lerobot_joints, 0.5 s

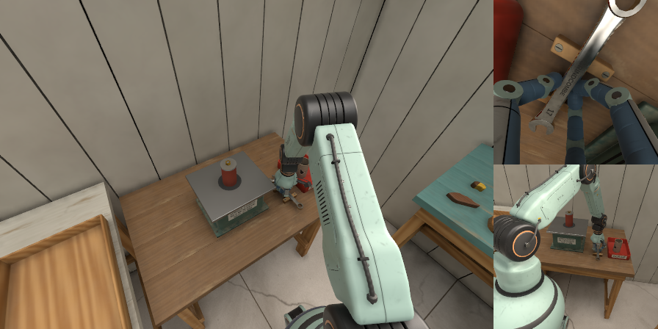R joints 26 54 91 5 24 -123, 473 -257 27, 5 -6 -100, -5 100 -6, 8, tips 0 -26 146, 5 2 145, -5 2 145. Torso joints 271. Base. Camera 43 171 820, 60 -34 -73, -49 -87 0
{"j1.pos": 25.8, "j2.pos": 53.7, "j3.pos": 90.5, "j4.pos": 4.5, "j5.pos": 24.4, "j6.pos": -122.7, "grip.pos": 6, "thumb_x.pos": 0.0, "thumb_y.pos": -25.8, "thumb_z.pos": 146.2, "index_x.pos": 4.6, "index_y.pos": 2.0, "index_z.pos": 145.0, "middle_x.pos": -5.3, "middle_y.pos": 2.2, "middle_z.pos": 145.1, "t1.pos": 270.6, "forward.pos": 0.0, "left.pos": 0.0, "turn_left.pos": 0.0}

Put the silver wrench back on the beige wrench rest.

{"j1.pos": 25.8, "j2.pos": 53.6, "j3.pos": 90.6, "j4.pos": 4.5, "j5.pos": 24.4, "j6.pos": -122.7, "grip.pos": 12, "thumb_x.pos": 0.0, "thumb_y.pos": -32.2, "thumb_z.pos": 146.6, "index_x.pos": 9.6, "index_y.pos": 4.7, "index_z.pos": 145.7, "middle_x.pos": -10.2, "middle_y.pos": 4.8, "middle_z.pos": 145.8, "t1.pos": 270.6, "forward.pos": 0.0, "left.pos": 0.0, "turn_left.pos": 0.0}
